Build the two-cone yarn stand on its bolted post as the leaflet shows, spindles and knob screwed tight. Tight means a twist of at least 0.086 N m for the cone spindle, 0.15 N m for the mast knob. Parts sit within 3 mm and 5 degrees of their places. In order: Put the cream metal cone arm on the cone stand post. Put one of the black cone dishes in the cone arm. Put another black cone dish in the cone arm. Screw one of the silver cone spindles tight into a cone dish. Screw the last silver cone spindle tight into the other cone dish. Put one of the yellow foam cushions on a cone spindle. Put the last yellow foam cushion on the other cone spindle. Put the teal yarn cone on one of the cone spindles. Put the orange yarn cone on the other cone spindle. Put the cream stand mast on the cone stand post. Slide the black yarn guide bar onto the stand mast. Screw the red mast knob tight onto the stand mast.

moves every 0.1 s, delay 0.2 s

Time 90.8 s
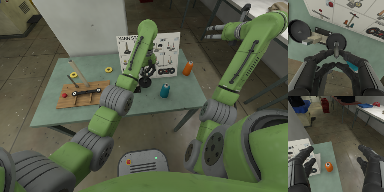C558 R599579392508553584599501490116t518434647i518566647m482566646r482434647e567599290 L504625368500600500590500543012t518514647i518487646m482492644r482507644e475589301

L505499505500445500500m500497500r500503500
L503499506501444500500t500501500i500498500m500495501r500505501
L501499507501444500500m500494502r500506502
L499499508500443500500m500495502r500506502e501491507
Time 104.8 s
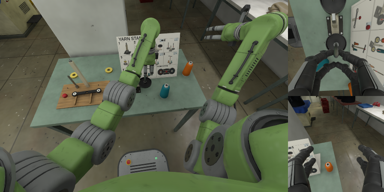C558 R599580392508553584599501490116t518434647i518566647m482566646r482434647e567599289 L507626371499600500520500598007t519511646i518488646m482494645r482506645e477590304

L492499492499557500500
L492499494499553500500
L495499496500534500500
hold
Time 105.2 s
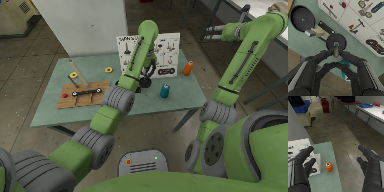C558 R599580392508553584599501490116t518434647i518566647m482566646r482434647e567599290 L504626368499600500587500549007t519511646i518488646m482494645r482506645e475591302

L499499499500502500500
hold
hold
Lt500492497i499512495m500509496r500491496
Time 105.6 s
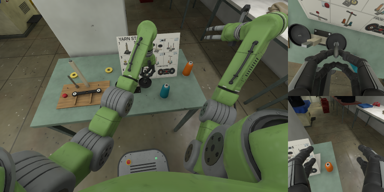C558 R599580392508553584599501490116t518434647i518566647m482566646r482434647e567599290 L504626367500600500595500530007t519511646i518488646m482494645r482506645e475591301

L499498498500499500500t500497499i500504499m500503499r500497499
Re500501501 Lt500501500i500499500m500499500r500501500e500496499
L499499499500498500500t500501500i500499500m500499500r500501500
L501499499500490500500t500502500i500498500m500498500r500502500
L502499500500479500500t500502500i500498500m500498500r500502500
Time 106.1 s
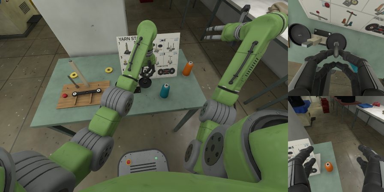C558 R599580392508553584599501490116t518434647i518566647m482566646r482434647e568599290 L504626367499600500595501531010t519513647i518487647m482493645r482507645e475591301

L504499502501464500500t500505499i500496499m500493500r500507500
L505499504501451500500i500496500m500492501r500508501
L504499505500445500500m500493501r500507501
L503499506500444500500t500500501m500495501r500505501
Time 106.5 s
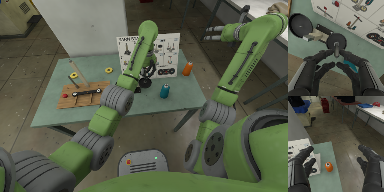C558 R599580392508553584599501490116t518434647i518566647m482566646r482434647e567600290 L505626368499600500581501559016t519516647i518485647m482490645r482510645e475589301

L501499507501444500500
L500499507501445500500
L497499507501445500500e500492506
L496499506501444499500e499498507
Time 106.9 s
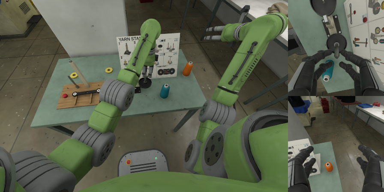C558 R599580392508553584599501490116t518434647i518566647m482566646r482434647e567600290 L507627371499600499510501600021t519518647i518482647m482483646r482517646e476582303

L495499506500444499500e498500506
L493498505500444500500e498498505
L491499503500444500500e497500503
L491499501500444500500e496500501
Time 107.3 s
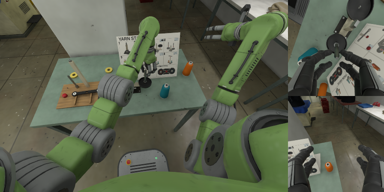C558 R599579392508553584599501490116t518434647i518566647m482566646r482434647e568599290 L506626375500600499433501574020t519518647i518482647m482482646r482518646e476578305

L491499500500445500500e495500499
L490499498500445500500e495502498
L490500496500444500500e495504498
L491499495500444500500e496504496
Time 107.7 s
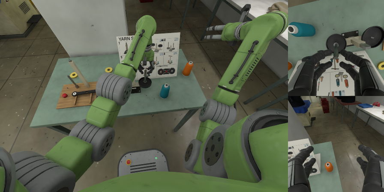C558 R599579392508553584599501490116t518434647i518566647m482566646r482434647e568599290 L502626376500600500400500499020t519518647i518482647m482482646r482518646e474578306

L493500493500444500500e496504495
L494499492500444500500e497505494
L495499491500444500500e497503495
L497499490500444500500e498502495
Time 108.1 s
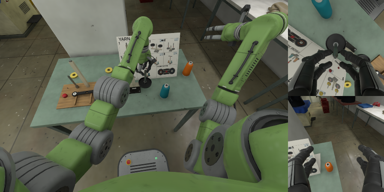C558 R599580392508553584599501490116t518434647i518566647m482566646r482434647e568599290 L499626375501600500434501425020t519518647i518482647m482482646r482518646e472581304

L499499490500444500500e499503495
Re500501501 L501500490500445500500e500502494
L503500491500444500500e501502496
Re500501502 L504499492500444500500e502499496
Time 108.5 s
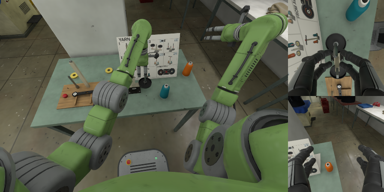C558 R599580392508553584599501490116t518434647i518566647m482566646r482434647e568600290 L498626371500600501522501403020t519518647i518482647m482482646r482518646e471583300

L505499493500444500500e503499498
L506499494500448500500
L504500496500467500500
hold
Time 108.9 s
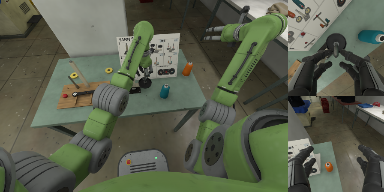C558 R599580392508553584599501490116t518434647i518566647m482566646r482434647e568600290 L500627368499600501587501451020t519518647i518482647m482482646r482518646e472582298

hold
hold
Lt500494499i500505500m500504500r500496500
L499499499e500503502
Re499499500 Lt500494500i500505500m500505500r500495500e500506503
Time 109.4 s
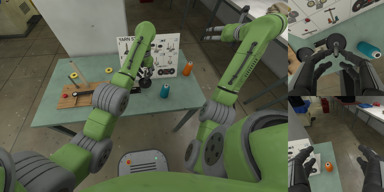C558 R599580392508553584599501490116t518434647i518566647m482566646r482434647e568600290 L501627367499600501595501469020t519518647i518482647m482482646r482518646e472581297

Lt500496500i500506500m500505500r500495500
Lt500501500i500506500m500505500r500495500
Li500501499m500505500r500495500
Lm500505500r500495500
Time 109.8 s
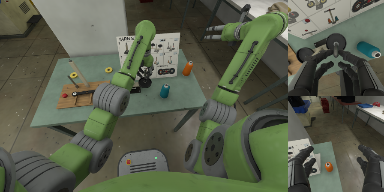C558 R599580392508553584599501490116t518434647i518566647m482566646r482434647e567599290 L501626368499600501595501468010t519512647i518486647m482487646r482513646e472582298

Lm500505500r500495500
Lt500496499i500507498m500505498r500495498
L499499499t500487494i500520491m500516491r500484491
Lt499479490i500530484m500527483r500473483
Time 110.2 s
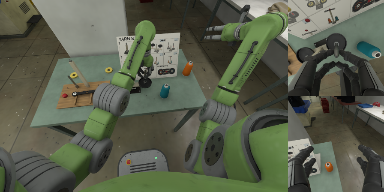C558 R599580392508553584599501490116t518434647i518566647m482566646r482434647e568599290 L501626368499600500595501468011t519514647i518487647m482493647r482507647e472582298

Lt499477487i500533480m500529480r500471480
Lt500477488m500529481r500471481
hold
hold
hold
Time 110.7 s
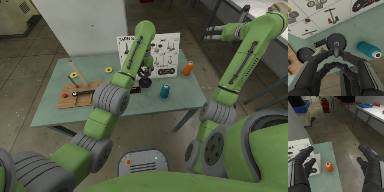C558 R599580392508553584599501490116t518434647i518566647m482566646r482434647e568599290 L501626368499600500595501469006t519512646i518490646m482495645r482505645e472582298

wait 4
L498499499500512499500
L495499501500534499500
L493498503500549500500
L493498505500553500500
L495498506500554500500
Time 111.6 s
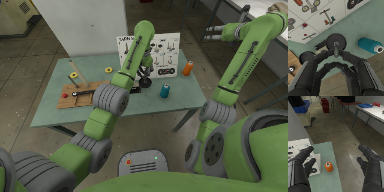C558 R599580392508553584599501490116t518434647i518566647m482566646r482434647e568599290 L500626368500600500585500447006t519511646i518490646m482495645r482505645e472583298

L496498506501555500500e499501508
L498499507501555499500e500496507
L500499507500554499500e501496508
L501498506500554500500e502496508
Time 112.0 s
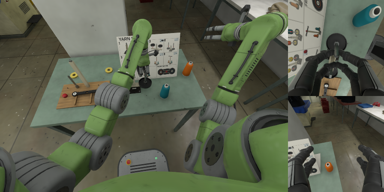C558 R599580392508553584599501490116t518434647i518566647m482566646r482434647e568599289 L498626371500600500520500402006t519511646i518490646m482495645r482505645e472586301

Re500499502 L503498506500555500500e503498509
Re500498501 L505498506500555500500e504499509
L506498504501554500500
L506498502501554499500e504499505
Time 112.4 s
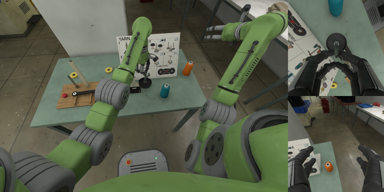C558 R599579392508553584599501490116t518434647i518566647m482566646r482434647e568599290 L499626374500600500442500418006t519512646i518490646m482495645r482505645e472583305

L507498501500555500500
L507499499500555500500
L508499498500555500500e505501503
L506499497500547500500e504498501
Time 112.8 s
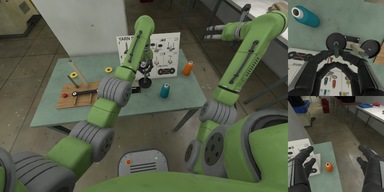C558 R599579392508553584599501490116t518434647i518566647m482566646r482434647e567599289 L502626376500600500400500497006t519512646i518490646m482495645r482505645e475584307

L503500496500533500500e502500500
L501499497500521500500e501500501
L500499498500513500500
L499500498500508500500e500498500
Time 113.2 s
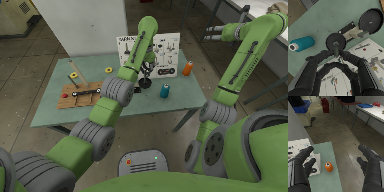C558 R599580392508553584599501490116t518434647i518566647m482566646r482434647e567599289 L505626376500600499414500552006t520511646i518490646m482495645r482505645e476584307

hold
hold
hold
L498499499500501500500
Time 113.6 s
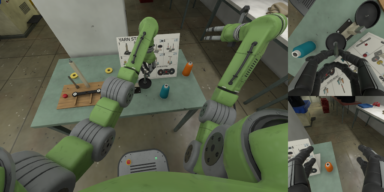C558 R599581392508553584599501490116t518434647i518566647m482566646r482434647e567600289 L505627375500600499422500563006t520511646i518490646m482495645r482505645e476585307

hold
hold
L498500499501494500500t499489495i500518492m500516492r500484492
L497500499501489500500t500501500i500501500m500501500r500499500
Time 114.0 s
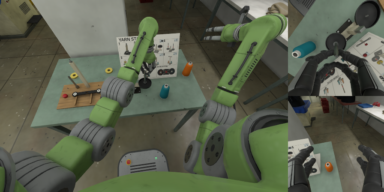C558 R599581392508553584599501490116t518434647i518566647m482566646r482434647e567599289 L505627376500600499423501563006t520511646i518490646m482495645r482505645e476584307

L497500499500491500500i500499500m500499500r500501500
L498498499500495500500t500501500i500499500m500499500r500501500
L498493499t500502499i500499499m500499499r500501499
L499485498t500503499i500499499m500498499r500502499
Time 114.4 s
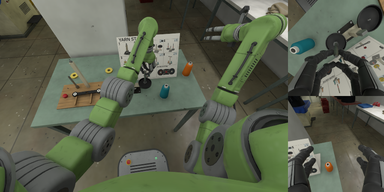C558 R599580392508553584599501490116t518434647i518566647m482566646r482434647e567599289 L505627376500600500415500553011t520513646i518487647m482493646r482507646e476584307

L499475498t500508500i500492499m500488500r500511500
L500470498t499506501i500491500m500488501r500512501
L499472498i500494500m500490501r500510501
L499478499i500498501m500495501
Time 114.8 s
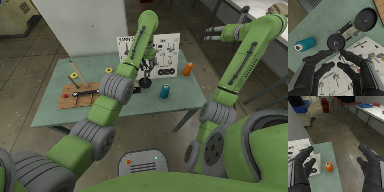C558 R599580392508553584599501490116t518434647i518566647m482566646r482434647e567599289 L505619376500600500415500553021t520519646i518483646m482487645r482513645e476580307

L499488499
hold
L499498498r500501500
hold
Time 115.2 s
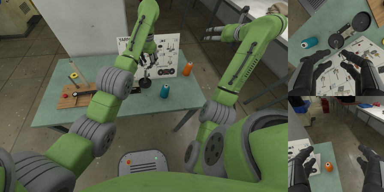C558 R599580392508553584599501490116t518434647i518566647m482566646r482434647e567599289 L505612376500600500415500553027t519521646i518478647m482480646r482520646e476572307

hold
L494498498501496499500
L487496497503492499500
L478493497506487498500
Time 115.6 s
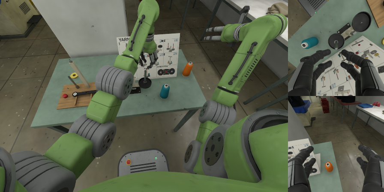C558 R599580392508553584599501490116t518434647i518566647m482566646r482434647e567599289 L504611376501600500414500551027t519521646i518479647m482480647r482521646e475572307

L471491496507482497500
L465490495508478496500
L462489495509475495500
L461488496508474495500
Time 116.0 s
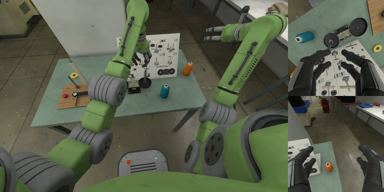C558 R599580392508553584599501490116t518434647i518566647m482566646r482434647e567599289 L493608375504599512404500528027t519521646i518479647m482480647r482521646e468577300

L460488496507474495500
L460489496507474494500e481509487
Re501501502 L459489496507474494500e482510489
L459490496505473494500
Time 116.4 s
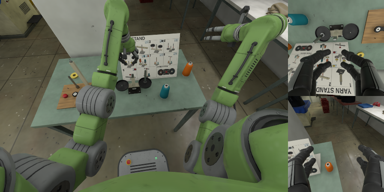C558 R599580392508553584599501490116t518434647i518566647m482566646r482434647e567599289 L478604375505597524400507494026t519521646i518479647m482480647r482521646e461580295

L459489496505473494500
L459490496504474494500
L459490496503474493500
L459491496503474493500
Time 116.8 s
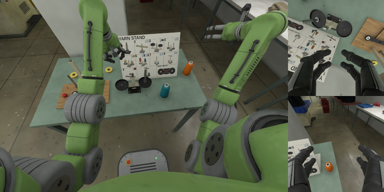C558 R600579392508553584599501490116t518434647i518566647m482566646r482434647e568598289 L460598374503594534412518456026t519521646i518479647m482480647r482521646e453582289

L459492496502474493500
L459492496501474493500
L459493496500474493500
L459493496500473493500
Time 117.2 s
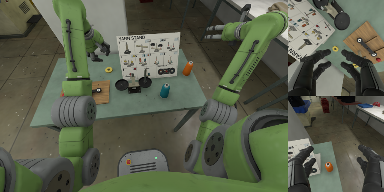C558 R600579392508553584599501490116t518434647i518566647m482566646r482434647e568598289 L443594373499593537438529427026t519521646i518479647m482480647r482521646e447580286

L459494497499473493500
L459495497498474493500
L459497497497474493500
L459499497496474493500
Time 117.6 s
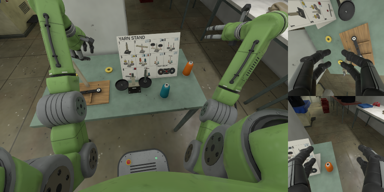C558 R600579392508553584599501490116t518434647i518566647m482566646r482434647e568598289 L423591372495594534480532407026t519521646i518479647m482480647r482521646e438574287

L459501497496473493500
L459503497495473494500
L460505497494474494500
L461509497494474494500
